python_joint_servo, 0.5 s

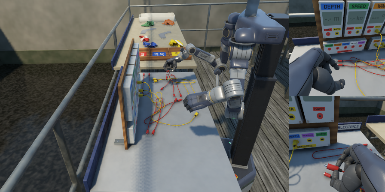R joints 55 17 -69 113 15 -69 49, 498 -102 142, 18 52 -84, 96 -28 3, 2, tips 18 34 106, 18 57 108, 6 45 63, -10 43 56, -22 41 51. L joints 91 34 -13 101 72 -116 -2, 299 458 246, 23 -57 -79, -94 -34 -3, 15, tips 15 -26 124, 15 -68 126, 7 -43 74, -10 -40 66, -22 -39 59. Torso joints 614. Base. Camera 285 1305 809, 24 -82 -53, -97 -26 -3
right.servo_j([0.959, 0.304, -1.210, 1.977, 0.265, -1.198, 0.862])
right.gripper.move(0.002)
right.move_thumb(0.018, 0.034, 0.106)
right.move_index(0.018, 0.057, 0.108)
right.move_middle(0.006, 0.045, 0.063)
right.move_ring(-0.010, 0.043, 0.056)
right.move_little(-0.022, 0.041, 0.051)
left.servo_j([1.583, 0.586, -0.231, 1.770, 1.251, -2.016, -0.040])
left.gripper.move(0.015)
left.move_thumb(0.015, -0.026, 0.124)
left.move_index(0.015, -0.068, 0.126)
left.move_middle(0.007, -0.043, 0.074)
left.move_ring(-0.010, -0.040, 0.066)
left.move_little(-0.022, -0.039, 0.059)
torso.move(0.614)
base.move(0.000, 0.000, 0.000)

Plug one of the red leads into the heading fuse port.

right.servo_j([0.955, 0.305, -1.211, 1.977, 0.261, -1.199, 0.867])
right.gripper.move(0.000)
right.move_thumb(0.019, 0.041, 0.102)
right.move_index(0.020, 0.048, 0.104)
right.move_ring(-0.011, 0.043, 0.056)
right.move_little(-0.021, 0.041, 0.052)
left.servo_j([1.583, 0.587, -0.231, 1.766, 1.250, -2.015, -0.041])
left.move_thumb(0.015, -0.026, 0.125)
left.move_index(0.015, -0.067, 0.126)
left.move_little(-0.021, -0.040, 0.058)
base.move(-0.020, 0.111, -0.065)
